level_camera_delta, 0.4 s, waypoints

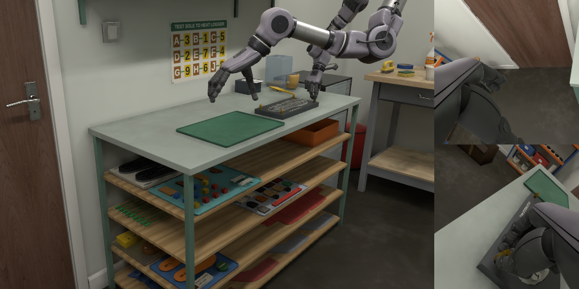R 518 484 2028, 0 100 -3, -54 -3 -84, 4, tips 15 38 125, 21 58 125, 5 54 125, -12 41 59, -27 39 53. L 48 256 1063, 0 100 0, 100 0 5, 96, tips 15 12 123, 26 -105 124, 5 -106 125, -16 -106 122, -40 -102 103. Base. Camera 1389, 0 35 94, 100 -1 0

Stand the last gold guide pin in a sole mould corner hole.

R496500502500500501496t500506498i500495499m500497499r500500501l500500500 L500500500t500500500 B500500500
